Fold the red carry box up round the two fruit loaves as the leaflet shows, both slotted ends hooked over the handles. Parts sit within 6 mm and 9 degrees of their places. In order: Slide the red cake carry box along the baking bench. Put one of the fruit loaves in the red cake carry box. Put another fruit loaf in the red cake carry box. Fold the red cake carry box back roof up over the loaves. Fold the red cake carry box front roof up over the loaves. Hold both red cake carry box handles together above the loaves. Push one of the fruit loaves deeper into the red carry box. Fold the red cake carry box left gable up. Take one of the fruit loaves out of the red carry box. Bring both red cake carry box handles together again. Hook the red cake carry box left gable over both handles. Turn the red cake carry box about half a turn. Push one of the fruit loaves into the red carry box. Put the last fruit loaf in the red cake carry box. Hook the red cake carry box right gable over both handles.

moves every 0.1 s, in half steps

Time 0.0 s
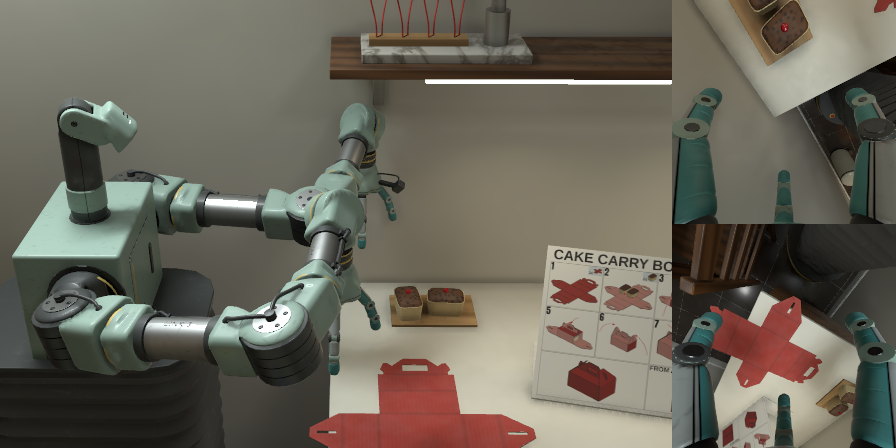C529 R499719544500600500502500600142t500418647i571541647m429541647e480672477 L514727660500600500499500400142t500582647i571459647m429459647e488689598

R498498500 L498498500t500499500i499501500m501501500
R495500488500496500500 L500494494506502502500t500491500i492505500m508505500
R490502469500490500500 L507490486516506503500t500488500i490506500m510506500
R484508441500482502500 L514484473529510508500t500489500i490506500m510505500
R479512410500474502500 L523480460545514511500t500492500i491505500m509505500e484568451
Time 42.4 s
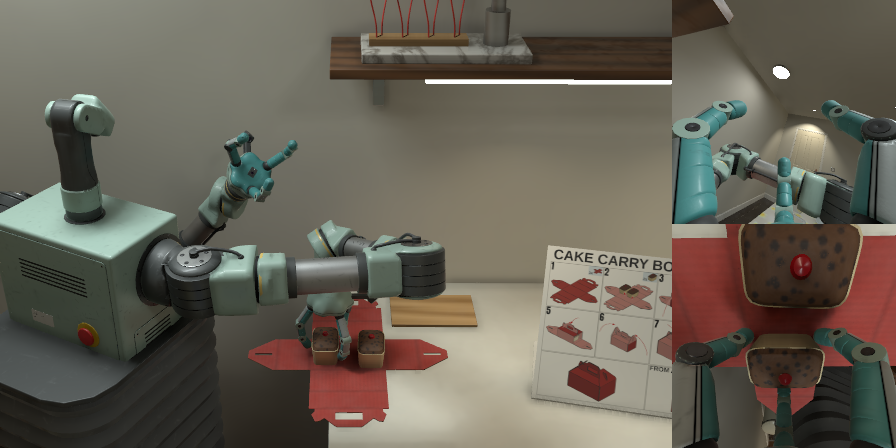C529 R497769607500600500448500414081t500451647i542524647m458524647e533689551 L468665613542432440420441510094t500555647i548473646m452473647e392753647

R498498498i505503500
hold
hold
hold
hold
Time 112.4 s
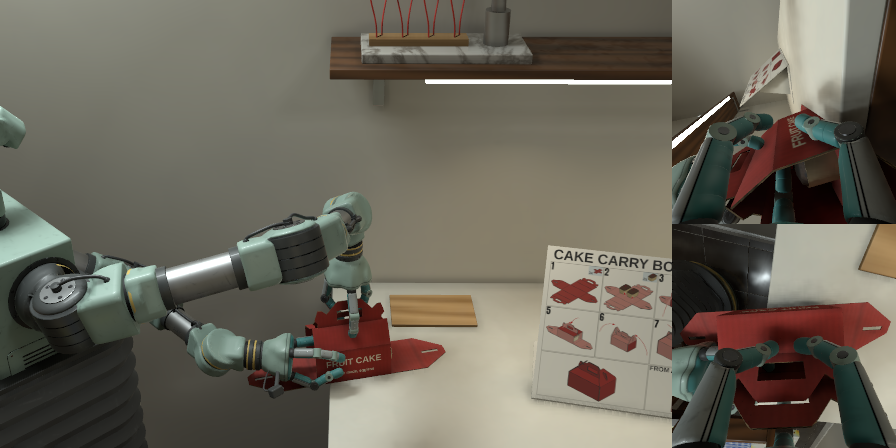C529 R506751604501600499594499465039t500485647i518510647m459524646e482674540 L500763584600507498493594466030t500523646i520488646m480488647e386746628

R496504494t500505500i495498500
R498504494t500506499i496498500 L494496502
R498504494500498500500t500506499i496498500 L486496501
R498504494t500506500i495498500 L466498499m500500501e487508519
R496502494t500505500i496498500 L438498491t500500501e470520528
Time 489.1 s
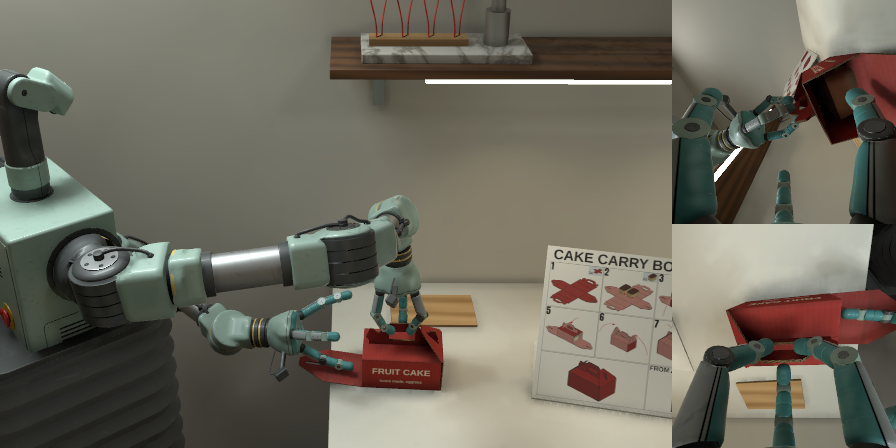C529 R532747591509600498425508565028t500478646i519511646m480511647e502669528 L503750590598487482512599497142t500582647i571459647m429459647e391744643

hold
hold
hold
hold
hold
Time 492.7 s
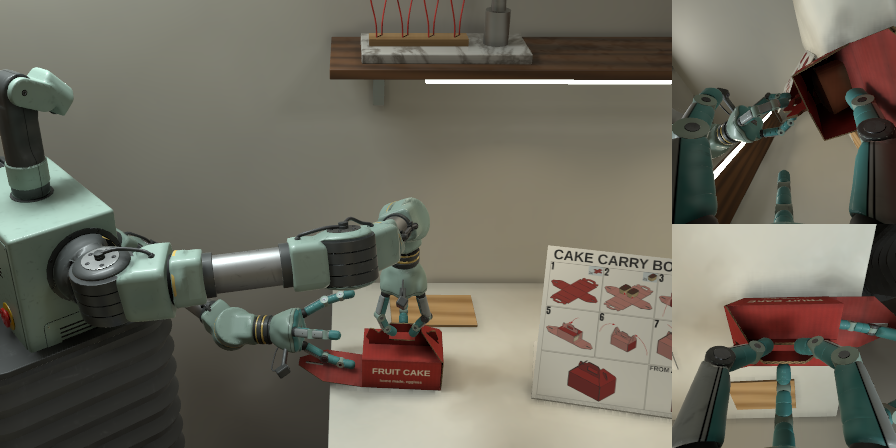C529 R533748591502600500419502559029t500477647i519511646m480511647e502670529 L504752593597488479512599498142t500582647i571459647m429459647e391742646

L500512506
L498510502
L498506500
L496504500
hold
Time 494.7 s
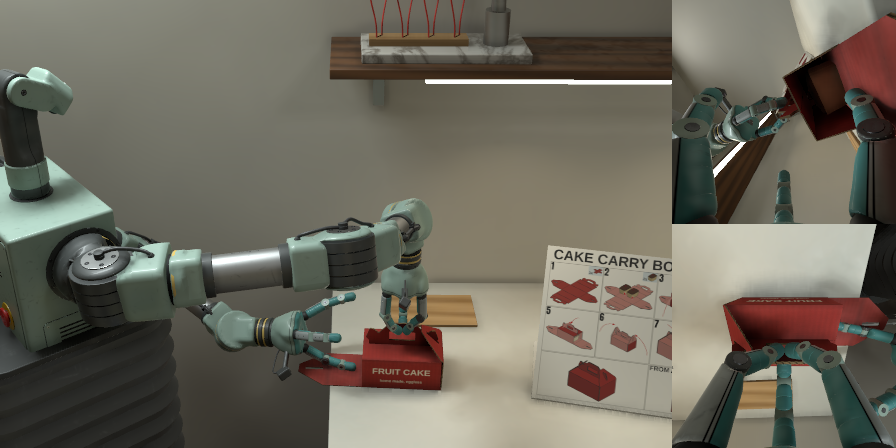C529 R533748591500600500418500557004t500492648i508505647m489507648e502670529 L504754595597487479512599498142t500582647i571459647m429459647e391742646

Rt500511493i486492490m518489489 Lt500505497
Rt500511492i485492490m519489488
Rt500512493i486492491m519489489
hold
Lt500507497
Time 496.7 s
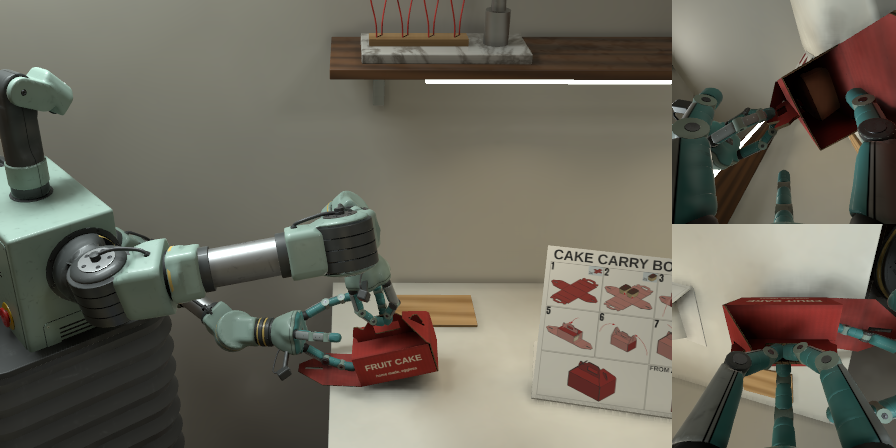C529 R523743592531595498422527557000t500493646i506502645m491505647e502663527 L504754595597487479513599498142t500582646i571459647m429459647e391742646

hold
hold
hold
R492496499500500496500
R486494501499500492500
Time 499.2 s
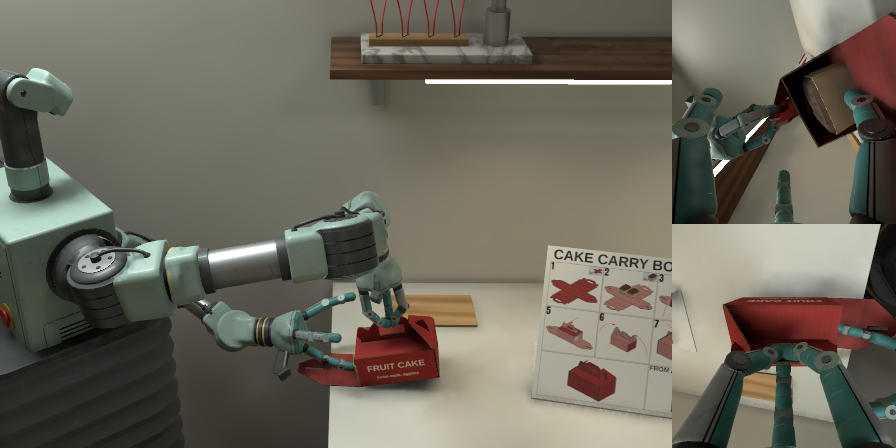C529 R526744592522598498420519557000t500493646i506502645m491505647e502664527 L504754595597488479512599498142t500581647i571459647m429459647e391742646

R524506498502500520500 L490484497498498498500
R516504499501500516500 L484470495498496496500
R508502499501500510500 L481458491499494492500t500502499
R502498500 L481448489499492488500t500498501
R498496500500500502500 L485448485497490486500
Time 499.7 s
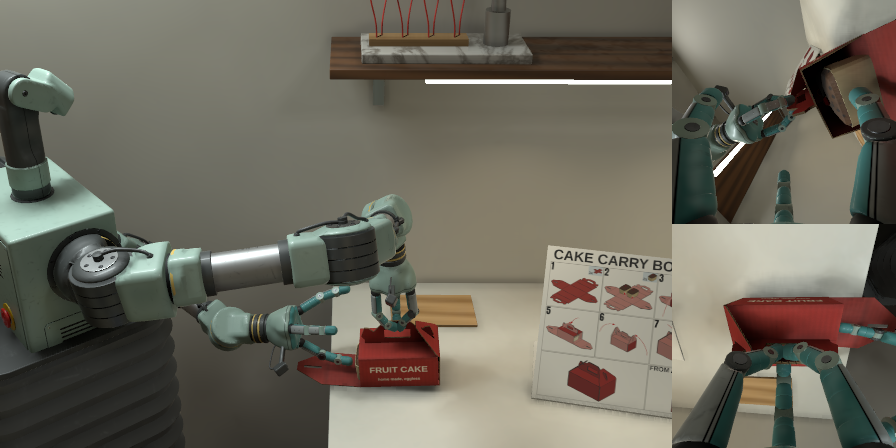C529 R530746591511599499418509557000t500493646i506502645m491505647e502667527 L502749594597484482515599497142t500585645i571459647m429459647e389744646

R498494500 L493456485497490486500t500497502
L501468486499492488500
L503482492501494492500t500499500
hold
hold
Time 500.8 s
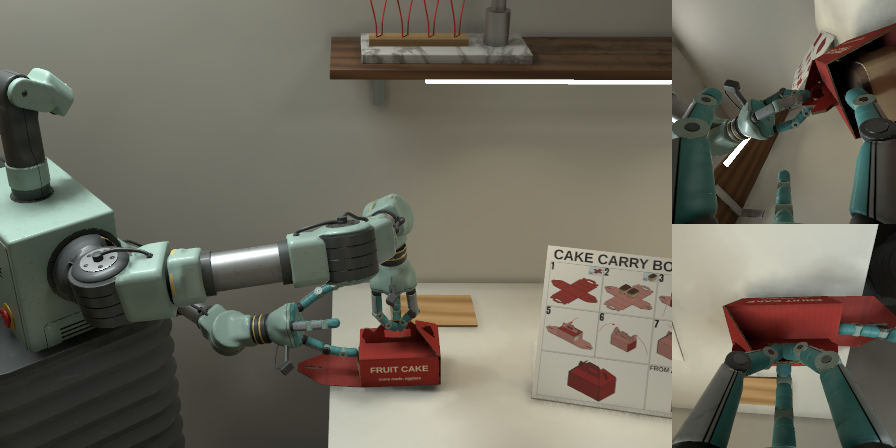C529 R530746591510599499418509557000t500493646i506502645m491505647e502667527 L503743591597477488523597497142t500582646i571459647m429459647e391746640

Rm524486483 L531494494
L532494496
L534494497
L532496498
L522500498
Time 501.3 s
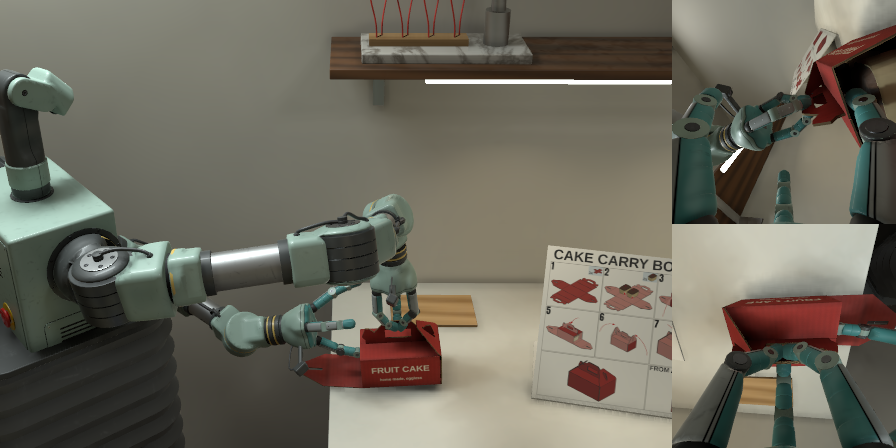C529 R530746591510599499418509557000t500493646i506502645m491505647e502667527 L511742590597477489523597498142t500581646i571459647m429459647e397743637

L512506501t500501500
L502508500
L500508502
Lt500504499
hold
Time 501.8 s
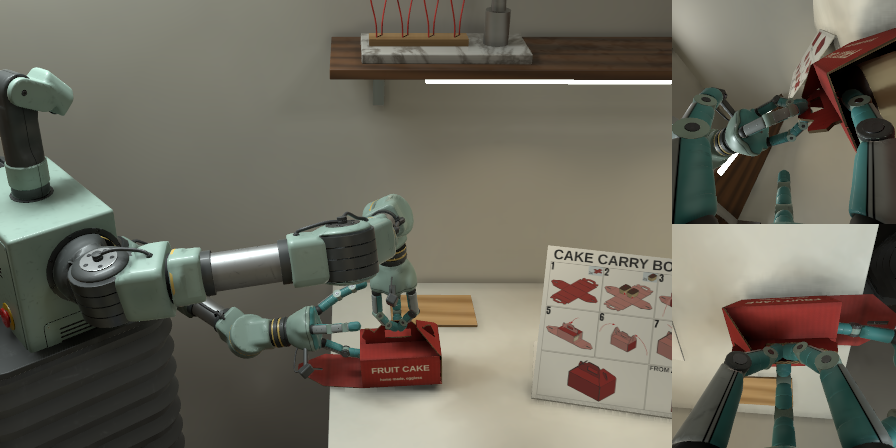C529 R530746591510599499418509557000t500493646i506502645m491505647e502667528 L513744590597477489523597498142t500578648i571459647m429459647e398743635

Lt500506498
Lt500507498
Lt500508497
L498500502
Lt500508497
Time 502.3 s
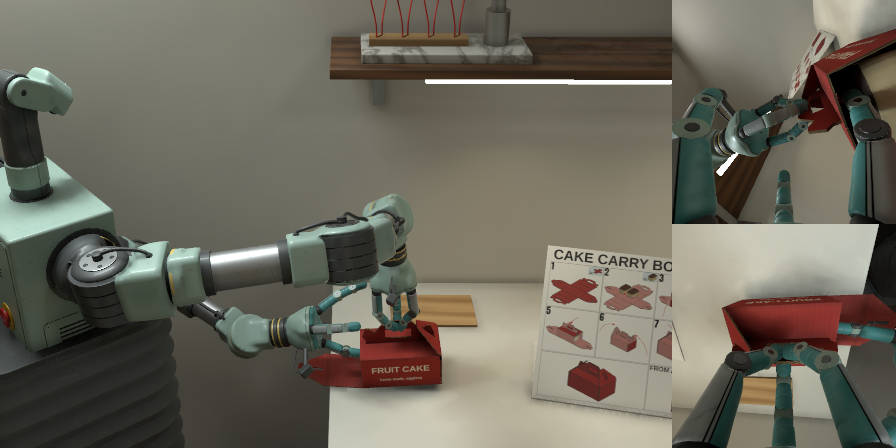C529 R530746591510599499418509557000t500493646i506502645m491505647e502667528 L512744590597478489522597498142t500580648i571459647m429459647e398743635

L498502502500498498500t500508496
Lt500508496
Lt500509496
Lt500509496
Lt500509496
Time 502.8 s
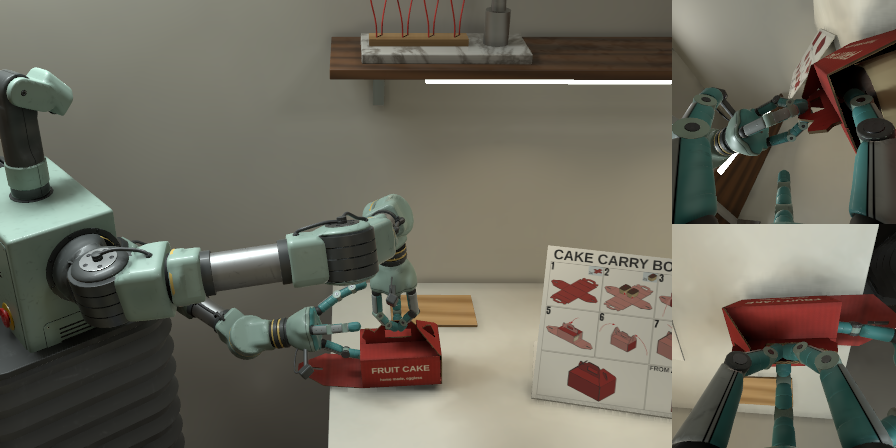C529 R530746591510599499418509557000t500493646i506501645m491505647e502667528 L512744590597477489523597497142t500581647i571459647m429459647e398743635

Lt500509496
hold
hold
Lt500510496
hold
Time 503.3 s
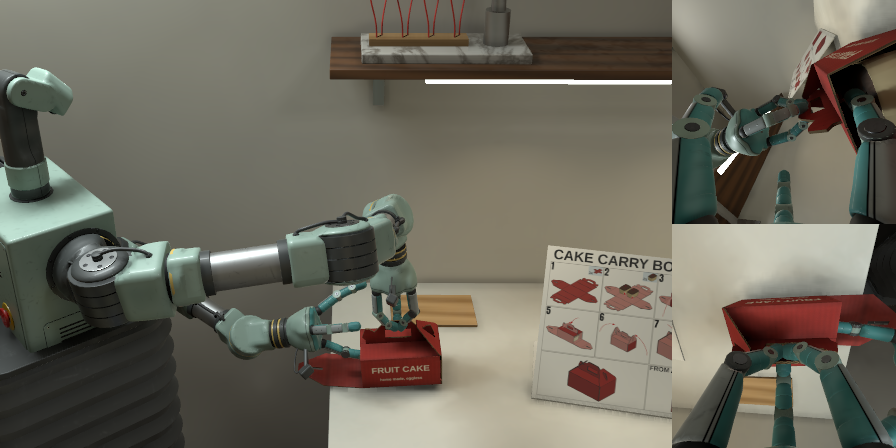C529 R530746591510599499418509557000t500493646i506501645m491505647e502667528 L512744590597477489523597498142t500581647i571459647m429459647e398743635

hold
hold
hold
hold
hold
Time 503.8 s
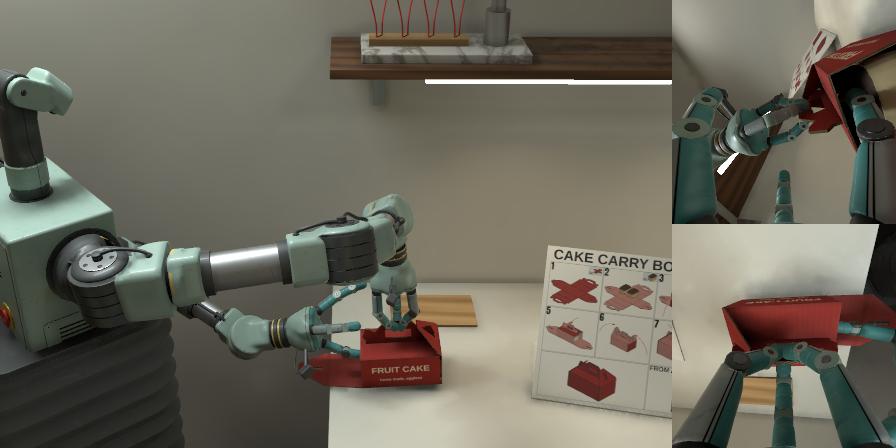C529 R530746591510599499418509557000t500493646i506501645m491505647e502667528 L512744590597477489523597497142t500582647i571459647m429459647e398743635

L498502504
hold
Lt500509495
hold
hold
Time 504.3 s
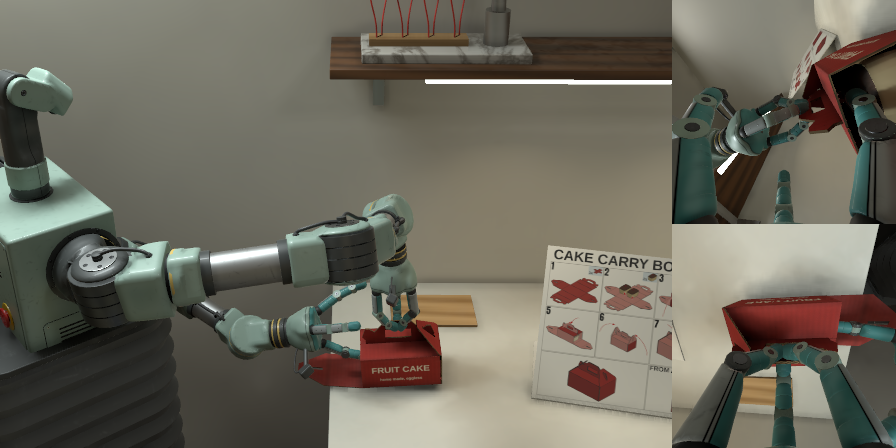C529 R530746591510599499418509557000t500493646i506501645m491505647e502667528 L512744590597477489523597497142t500582646i571459647m429459647e398743635

Lt500510496
hold
hold
hold
hold
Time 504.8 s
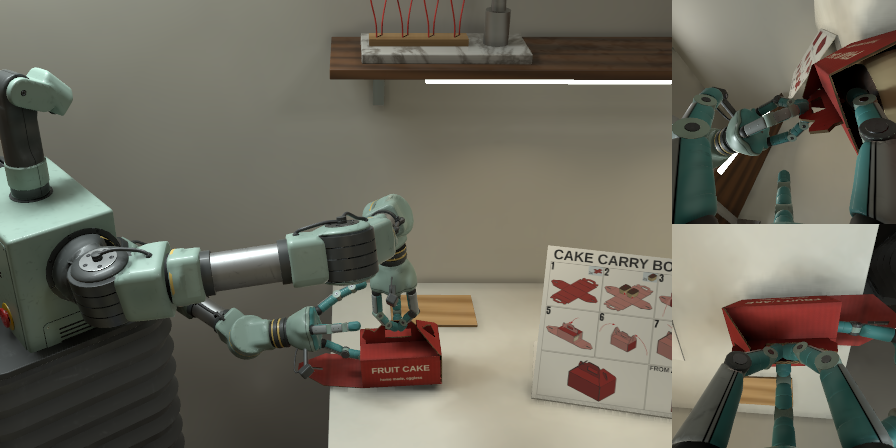C529 R530746591510599499418509557000t500493646i506501645m491505647e502667528 L512744590597477489523597497142t500583646i571459647m429459647e398743635

hold
Lt500508497
hold
hold
hold
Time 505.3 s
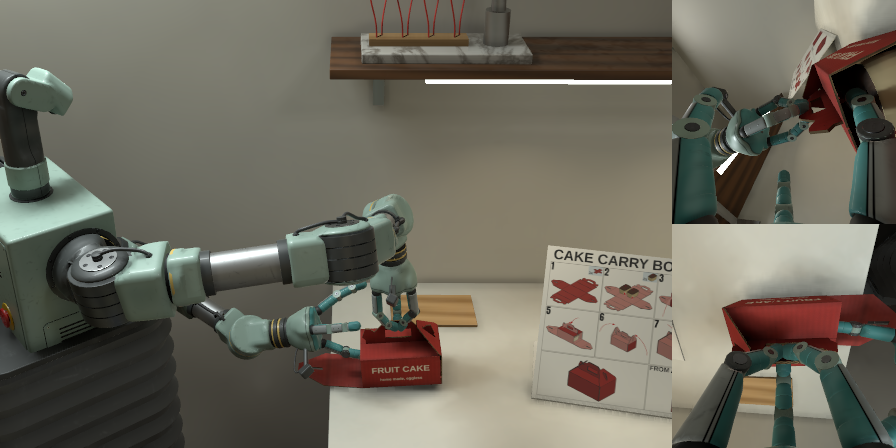C529 R530746591510599499418509557000t500493646i506501645m491505647e502667528 L512744590597477489523597497142t500582647i571459647m429459647e398743635

hold
Lt500509496
hold
hold
hold
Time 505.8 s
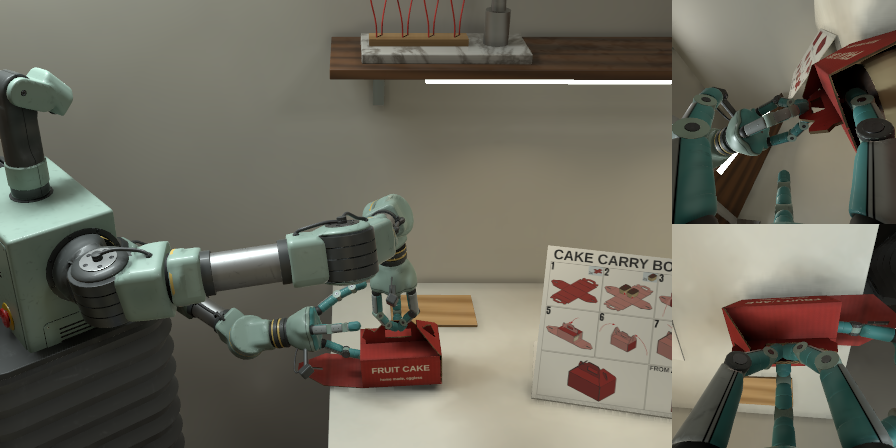C529 R530746591510599499418509557000t500493646i506501645m491505647e502667528 L512744590597477489523597497142t500582647i571459647m429459647e398743635

hold
hold
hold
hold
hold
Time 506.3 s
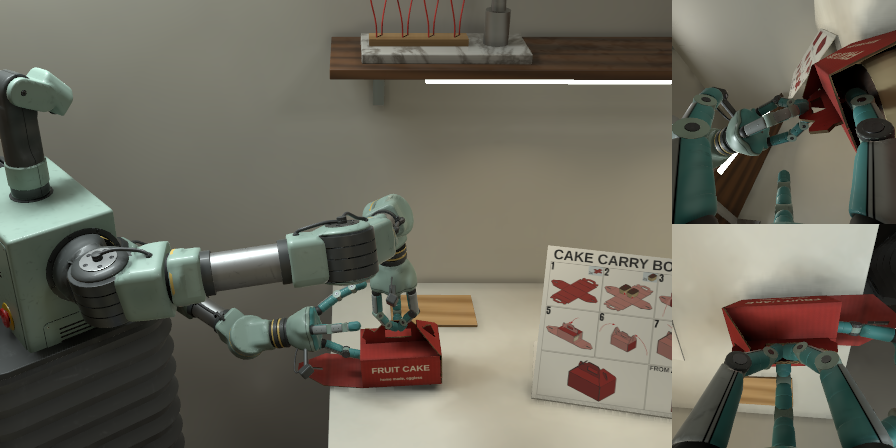C529 R530746591510599499418509557000t500493646i506501645m491505647e502667528 L512744590597477489523597497142t500582647i571459647m429459647e398743635

hold
Lt500509495
hold
hold
hold
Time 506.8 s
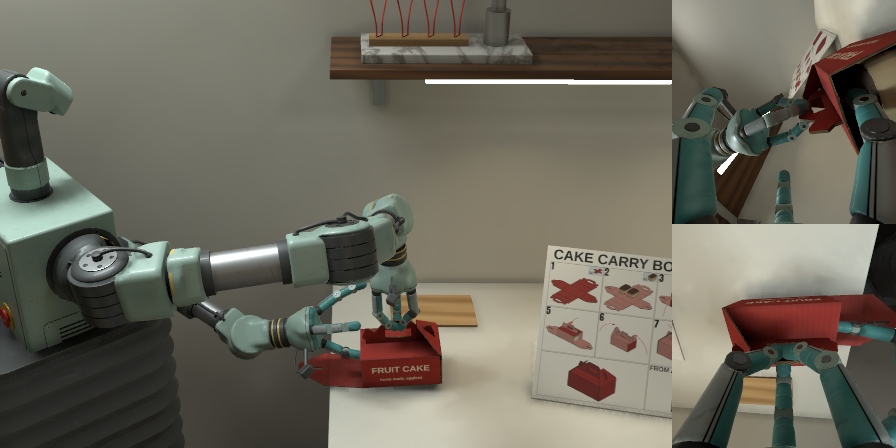C529 R530746591510599499418509557000t500493646i506501645m491505647e502667528 L512744590597477489523597497142t500582646i571459647m429459647e398743635

hold
hold
Lt500509497
hold
hold
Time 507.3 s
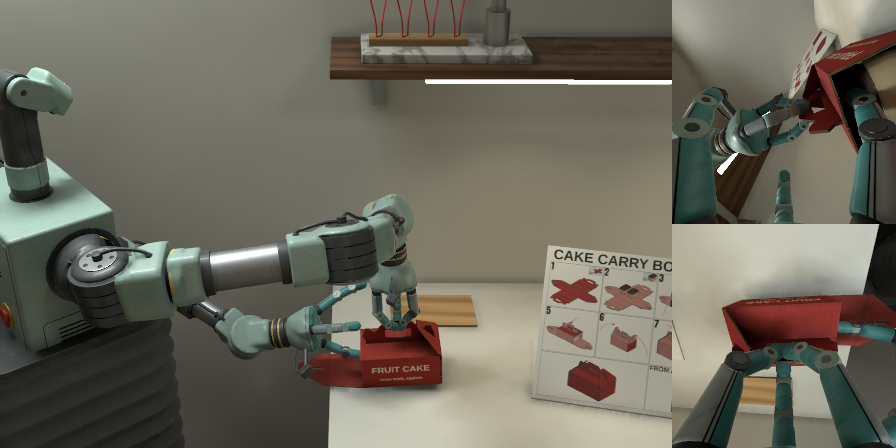C529 R530746591510599499418509557000t500493646i506501645m491505647e502667528 L512744590597477489523597497142t500582647i571459647m429459647e398743635

hold
L496500502
L494498502502498496500
L492494499500496494500
L488490495501494490500t500508496
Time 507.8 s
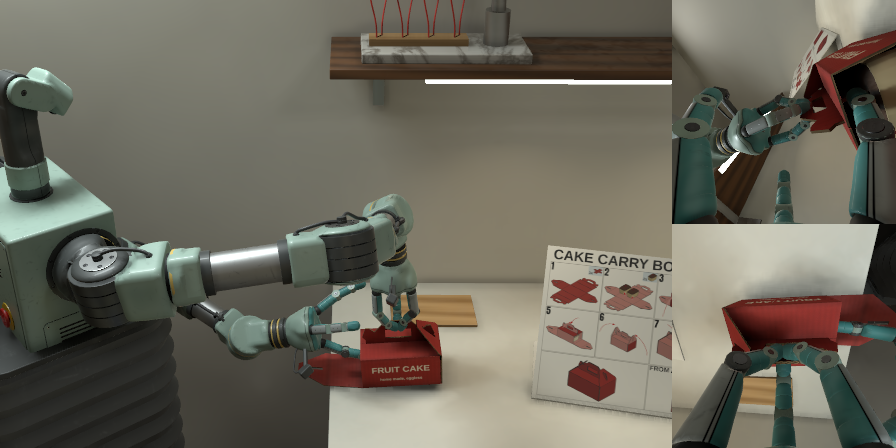C529 R530746591510599499418509557000t500493646i506501645m491505647e502667528 L512743589596476490524597497142t500583647i571459647m429459647e398743634

L489492491501496490500
L489496485501496490500t500506497
L493498483501498492500t500504498
L497500482t500503499
L507498486500500496500t500502499
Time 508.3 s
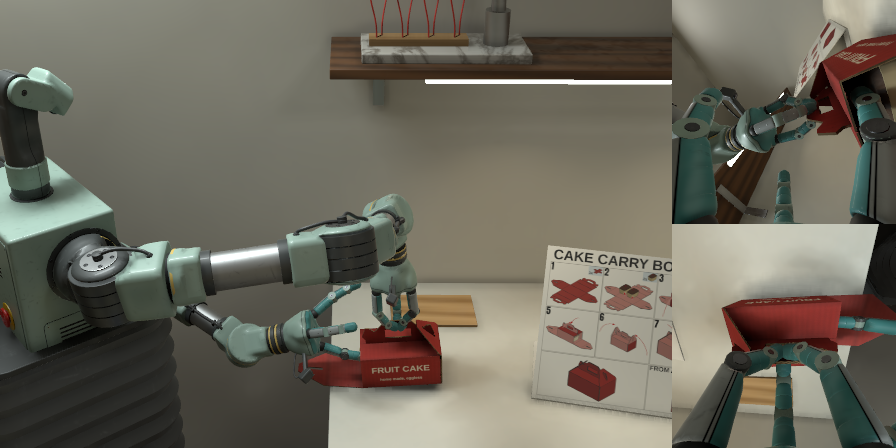C529 R530746591510599499418509557000t500493646i506501645m491505647e502667528 L511742587595470492530596499142t500586645i571459647m429459647e398745631

L515498491t500501499
L519498493t500501499
L518500497498502502500
L514506499498502504500t500502499
L510510501498500506500t500502499
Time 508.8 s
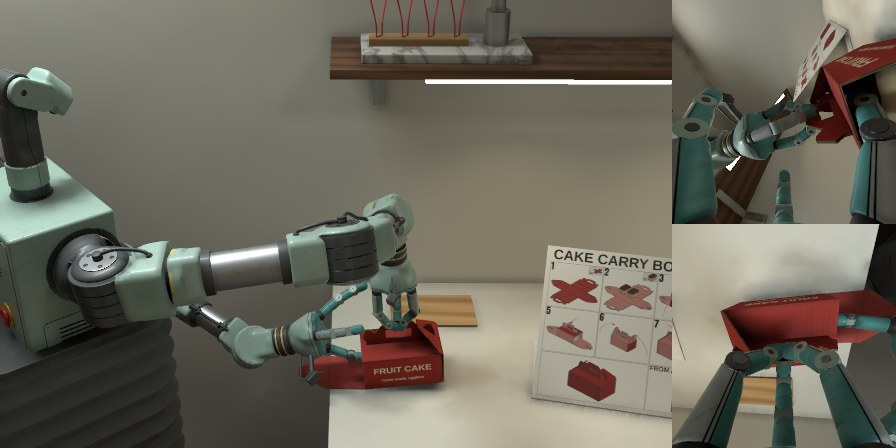C529 R530746591510599499418509557000t500493647i506501645m491505647e502667527 L514743586595471492529596499142t500582646i571459647m429459647e401744629

L506512500500500506500t500503499
L504510500
hold
Lt500508497
L500504500498500500500t500510497
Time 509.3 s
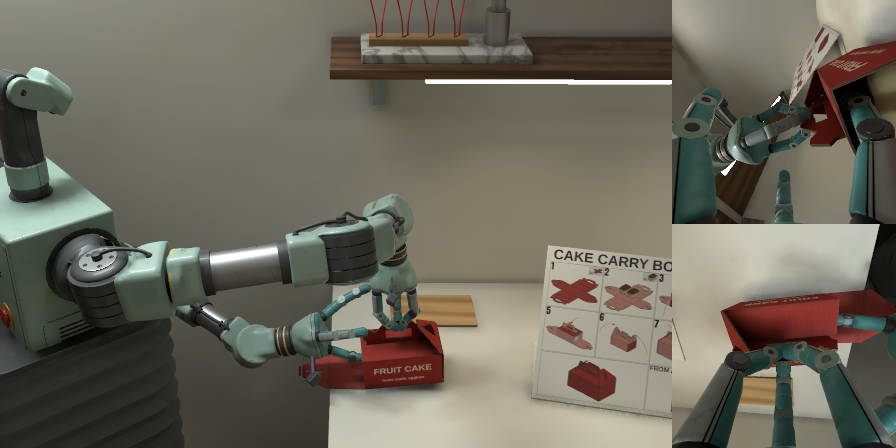C529 R530746591510599499418509557000t500492647i506501645m491504647e502667527 L515744586596474492526597499142t500577648i571459647m429459647e401743628

L500502500t500511496
hold
Lt500511495
Lt500511495
Lt500512495
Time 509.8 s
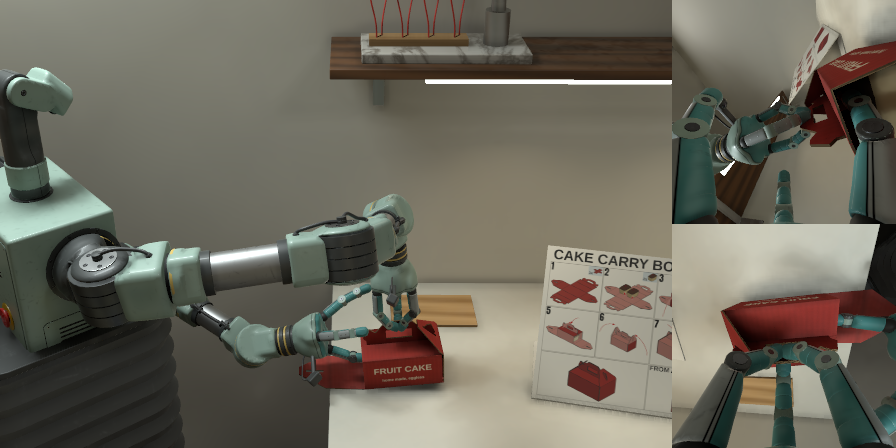C529 R530746591510599499418509557000t500492647i506501645m491504647e502667528 L516744586596475492525597499142t500579648i571459647m429459647e401743628

hold
hold
hold
hold
Lt500510495
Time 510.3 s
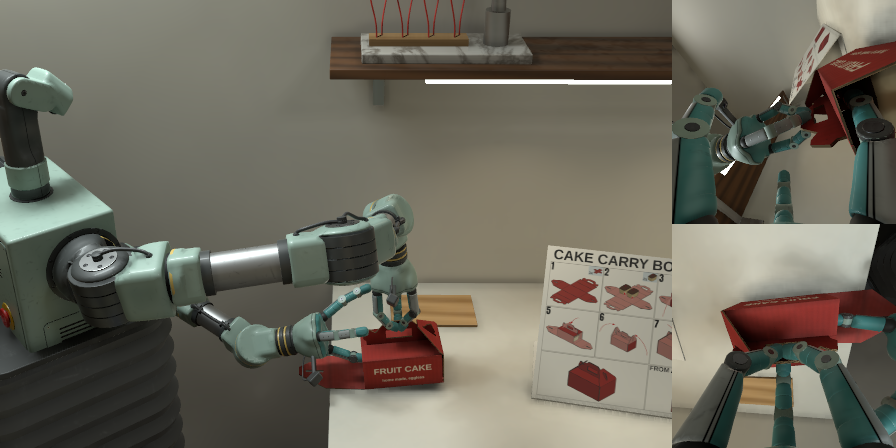C529 R530746591510599499418509557000t500492647i506501645m491504647e502667528 L516744586596474492526597499142t500580647i571459647m429459647e401743628

hold
Lt500511495
hold
hold
Lt500510496
hold
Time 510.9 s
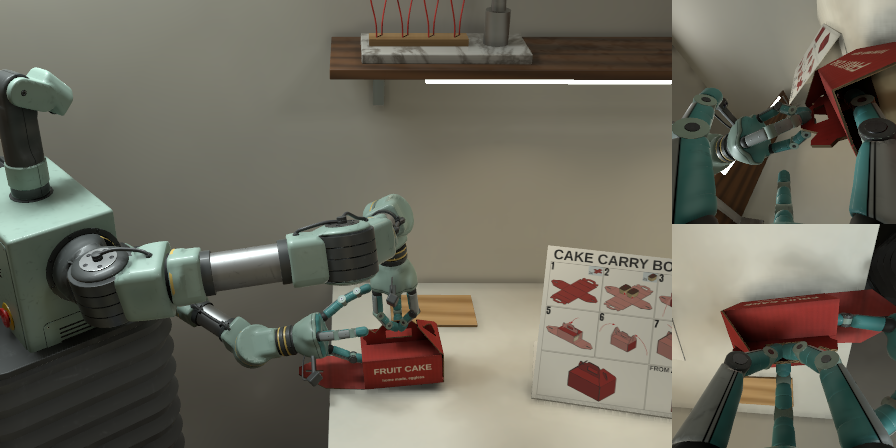C529 R530746591510599499418509557000t500492647i506501645m491504647e502667528 L516744586596474492526597499142t500581647i571459647m429459647e401743628

Lt500509496
hold
hold
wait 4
Lt500509497
hold
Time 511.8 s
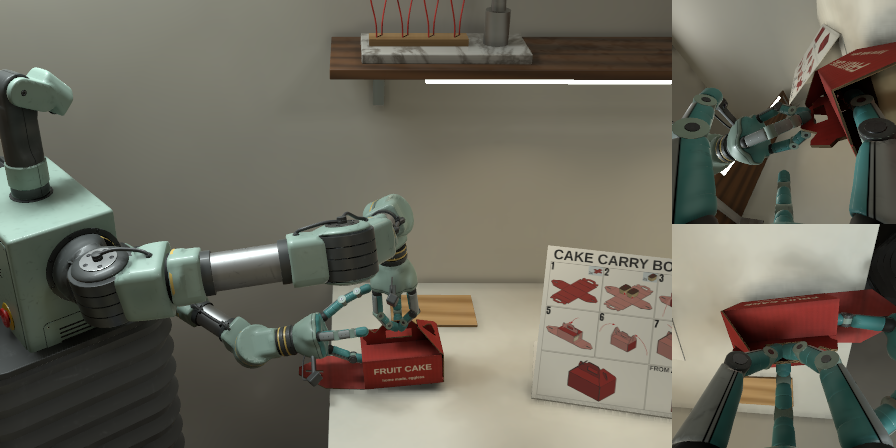C529 R530746591510599499418509557000t500492647i506501645m491504647e502667528 L516744586596474492526597499142t500580647i571459647m429459647e401743628

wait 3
Lt500510496
Lt500510495
hold
Lt500510495
Lt500511495
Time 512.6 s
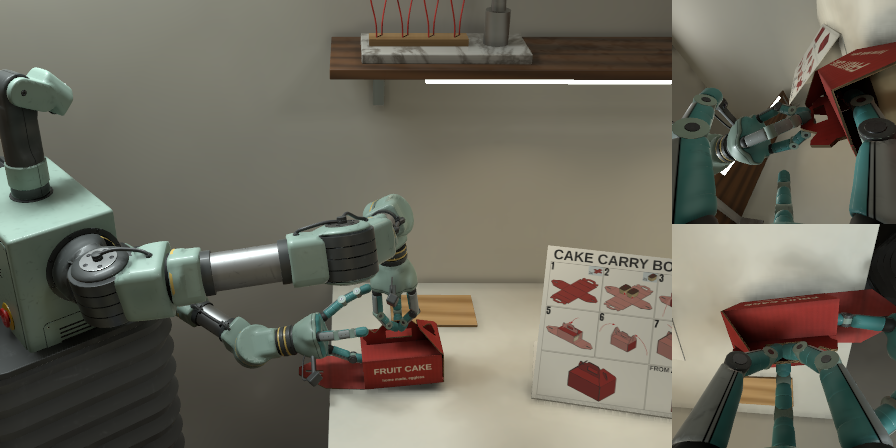C529 R530746591510599499418509557000t500492647i506501645m491504647e502667528 L516744586596474492526597499142t500580647i571459647m429459647e401743628

hold
Lt500510496
hold
hold
Lt500509496
hold
hold
Lt500509497
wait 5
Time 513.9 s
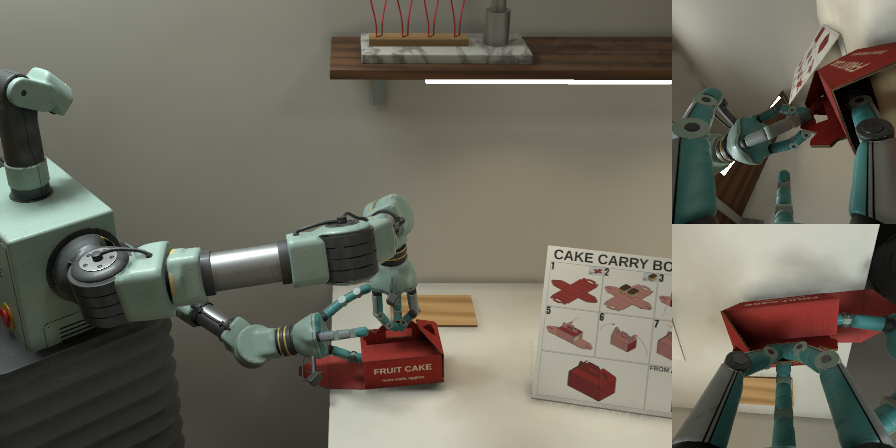C529 R530746591510599499418509557000t500492647i506501645m491504647e502667528 L516744586596474492526597499142t500580648i571459647m429459647e401743628

hold
Lt500510496
hold
hold
Lt500510495
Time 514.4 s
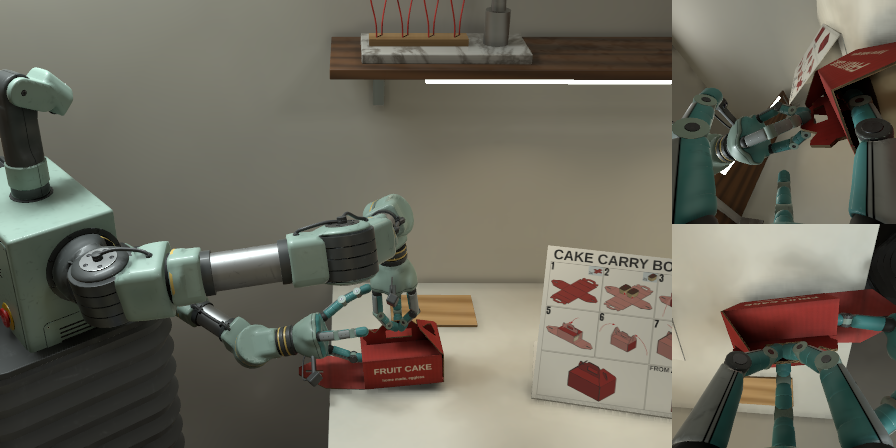C529 R530746591510599499418509557000t500492647i506501645m491504647e502667528 L516744586596474492526597499142t500580648i571459647m429459647e401743628

hold
Lt500511495
hold
hold
L496502500
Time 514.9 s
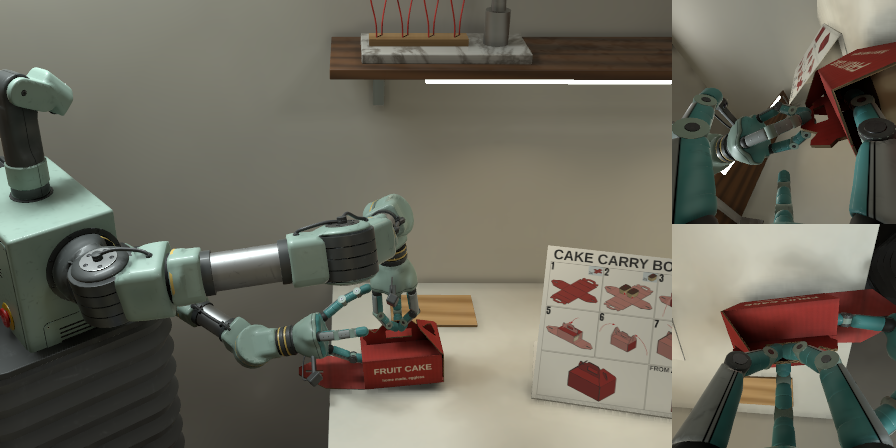C529 R530746591510599499418509557000t500492647i506501645m491504647e502667528 L516744586596474492526597499142t500580647i571459647m429459647e401743628

L496500500t500510496
L492498501
L488498501
L484500503
L482502503t500508496
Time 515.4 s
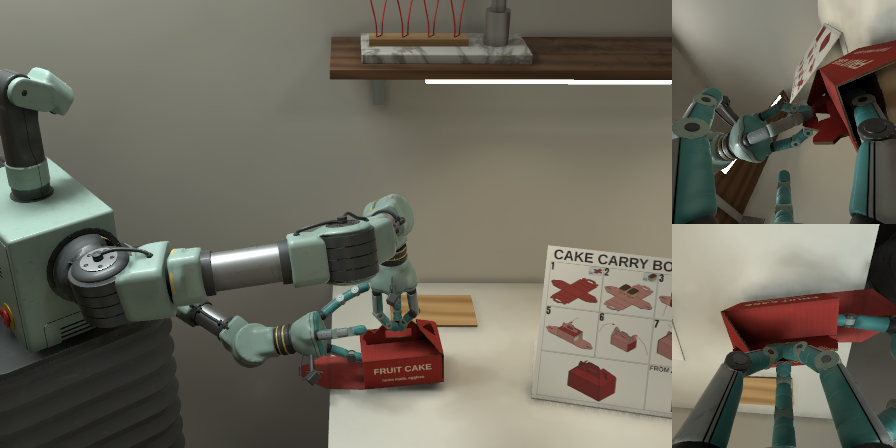C529 R530746591510599499418509557000t500493647i506501645m491505647e502667528 L514743586596474492526596498142t500582647i571459647m429459647e400744629

L480502502
Rm523486483 L480504504
L482502503
L484502503t500507497
Lt500506498
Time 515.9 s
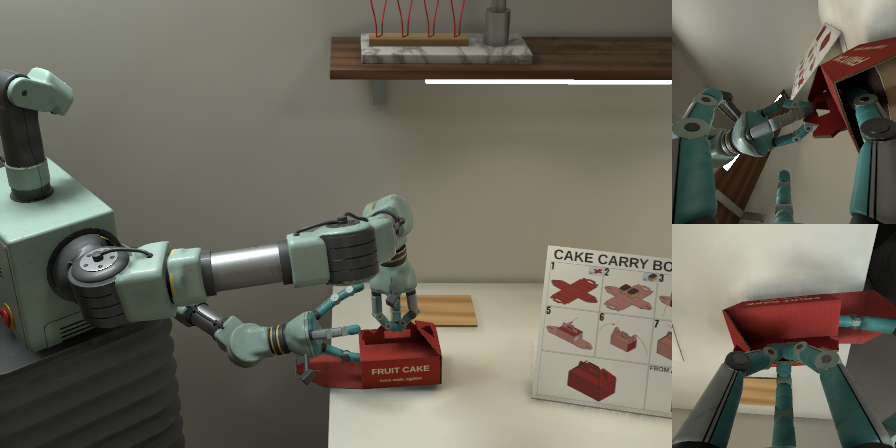C529 R530746591510600499418509557000t500493646i506501645m491505647e502667528 L512743587596473492527596498142t500582646i571459647m429459647e398745630

hold
L494504502502500502500
Lt500505498
hold
hold
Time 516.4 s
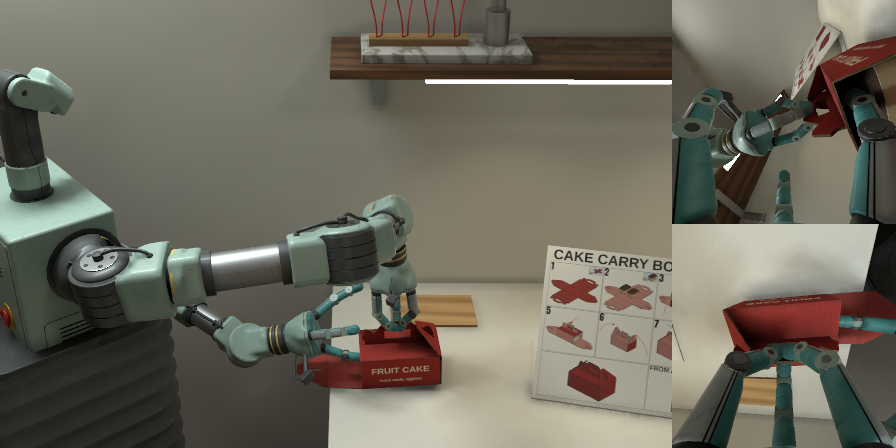C529 R530746591510599499418509557000t500493646i506501645m491505647e502667528 L512744587596474492526596499142t500581647i571459647m429459647e398745631

hold
hold
hold
hold
hold
hold
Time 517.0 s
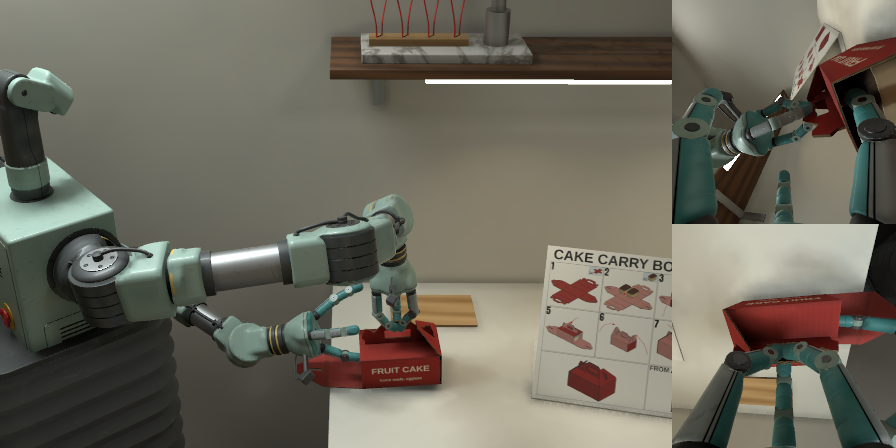C529 R530746591510599499418509557000t500493646i506501645m491505647e502667528 L512744587596474492526596499142t500581647i571459647m429459647e398745631

hold
L498498500
L502496500500500502500t500505498
L508494501500500504500
L512492501502500506500
L512488499502500506500e518484505
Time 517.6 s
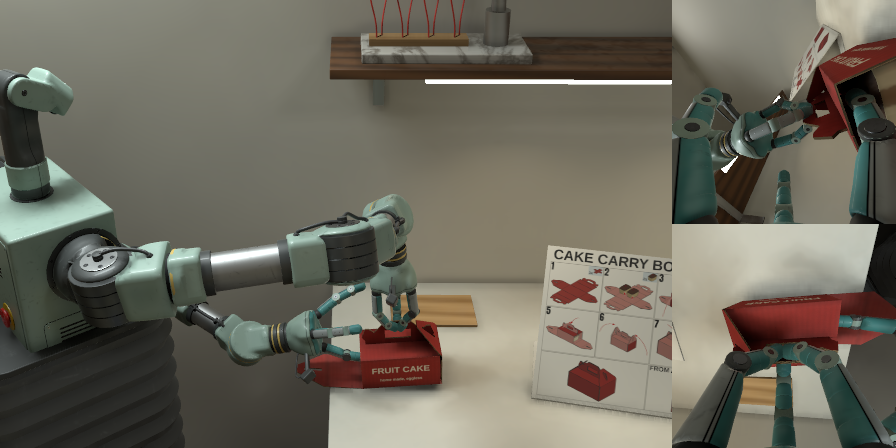C529 R530746591510599499418509557000t500493646i506501645m491505647e502667528 L513743587597476492524597499142t500581647i571459647m429459647e398745631

L508486499502500506500
L500484498
L490486499500500504500t500503499
L478490500
L468494502500500502500t500501500
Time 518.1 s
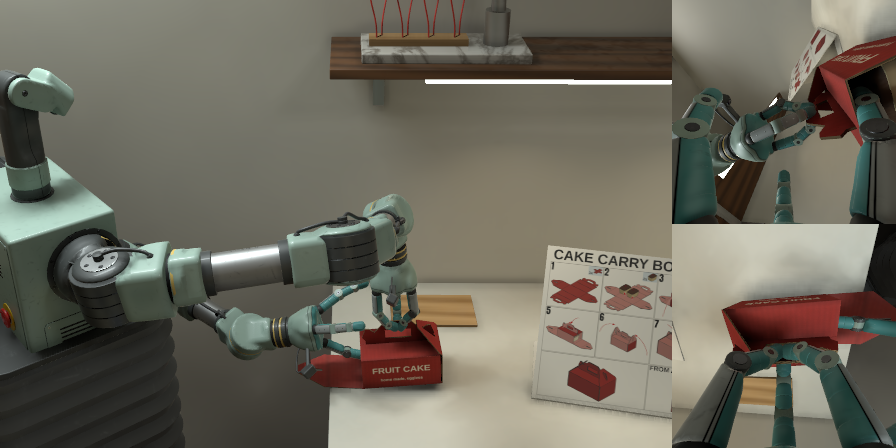C529 R530746591510599499418509557000t500493646i506501645m491505647e502667527 L514741587597479492521598499142t500585645i571459647m429459647e399743633

L460496503t500499501
L458498503500500502500t500498501
L456498501t500497501
L458498501
L464498499
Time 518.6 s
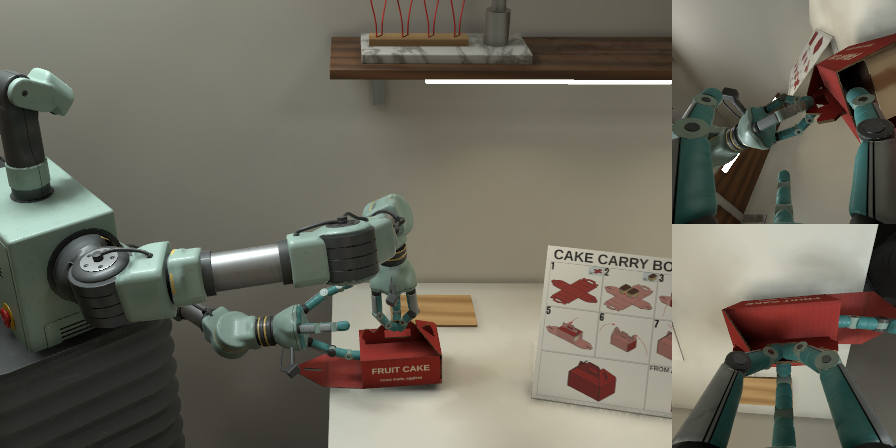C529 R530746591510599499418509557000t500493646i506501645m491505647e502667527 L505741587598481492519598499142t500583647i571459647m429459647e393746636

L472498502
L482496501
hold
hold
hold
